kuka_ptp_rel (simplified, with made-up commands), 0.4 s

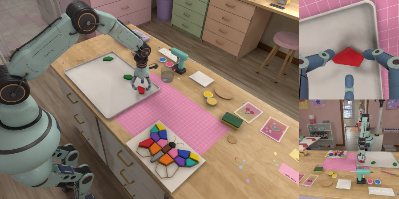R joints 7 47 82 1 43 127, 563 -70 43, 0 0 -100, -70 -71 0, 60, tips 0 -38 147, 33 19 146, -33 19 146. Torso joints 270. Base. Camera -36 -805 891, 47 52 -71, 76 -65 2

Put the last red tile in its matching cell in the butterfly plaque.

PTP_REL {A1 -0.02, A2 1.39, A3 -0.06, A4 0.04, A5 -1.32, A6 0.50}
GRIP(51.0)
SET_thumb({thumb_x 0.0, thumb_y 5.4, thumb_z 0.1})
SET_index({index_x -4.6, index_y -2.6, index_z 0.0})
SET_middle({middle_x 4.6, middle_y -3.2, middle_z 0.0})
